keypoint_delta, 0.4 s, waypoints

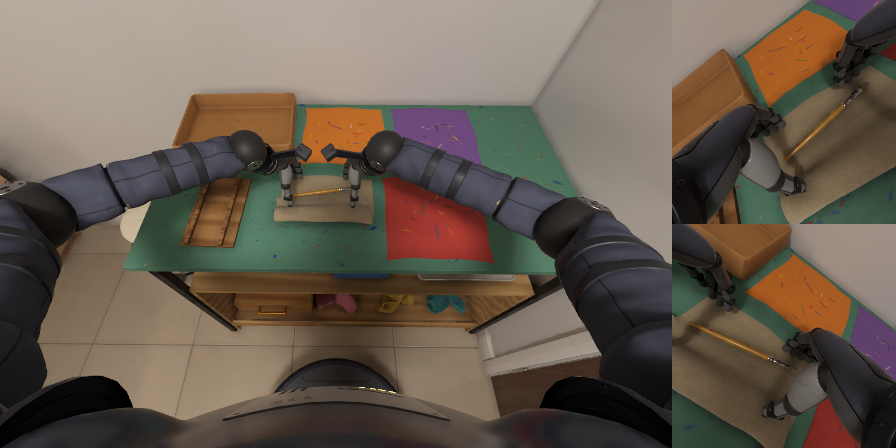R 37 587 473, -15 98 -14, -10 13 99, 83, tips 14 -3 125, 21 96 125, 4 96 125, -13 96 122, -28 97 106. L -108 586 474, 16 98 -14, -11 -12 -99, 83, tips 15 2 125, 21 -96 125, 4 -96 126, -13 -96 122, -27 -95 107. Base. Head 0 58. Camera 1404, 0 85 53, 100 0 0

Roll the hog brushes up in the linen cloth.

R500506499500500503500498503t500500500i500500500m500500500r500499500l500500500 L500507500500500505499499496t500500500i500501501m500500500r500500500l500498500 B500500500 E501500
